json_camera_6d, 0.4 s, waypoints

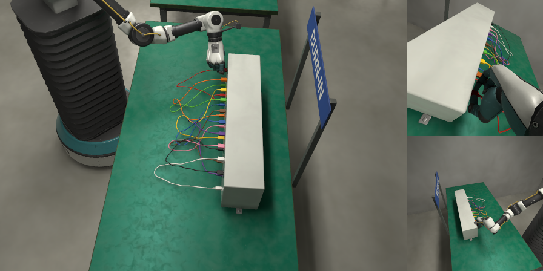R 87 -286 1707, 23 61 76, -12 79 -60, 5, tips 16 32 108, 18 58 110, 7 46 63, -10 43 56, -22 42 51. Base. Camera 1344, 3 -57 -82
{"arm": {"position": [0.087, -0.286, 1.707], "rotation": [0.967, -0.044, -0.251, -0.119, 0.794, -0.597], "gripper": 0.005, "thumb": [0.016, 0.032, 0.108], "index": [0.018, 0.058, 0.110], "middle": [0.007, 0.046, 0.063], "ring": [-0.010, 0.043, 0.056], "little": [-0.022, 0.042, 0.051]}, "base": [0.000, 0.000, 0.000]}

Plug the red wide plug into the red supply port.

{"arm": {"position": [0.089, -0.286, 1.708], "rotation": [0.967, -0.044, -0.251, -0.118, 0.794, -0.596], "gripper": 0.014, "thumb": [0.016, 0.024, 0.108], "index": [0.018, 0.066, 0.109], "middle": [0.007, 0.045, 0.065], "ring": [-0.010, 0.042, 0.058], "little": [-0.022, 0.041, 0.053]}, "base": [0.000, 0.000, 0.000]}
